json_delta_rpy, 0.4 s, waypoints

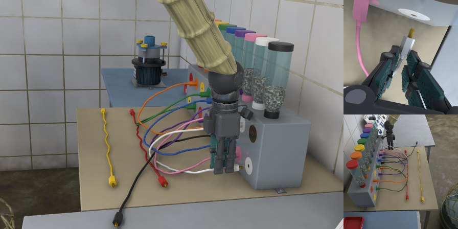R 781 -485 55, 5 0 -100, -10 -99 0, 17. Base. Camera 327 -1335 503, 32 89 -32, 94 -32 5

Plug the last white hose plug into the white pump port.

{"arm": {"position": {"x": 13.4, "y": 1.2, "z": 0.8}, "rotation": {"roll": -0.2, "pitch": 1.1, "yaw": 2.2}, "grip": 0.07}}
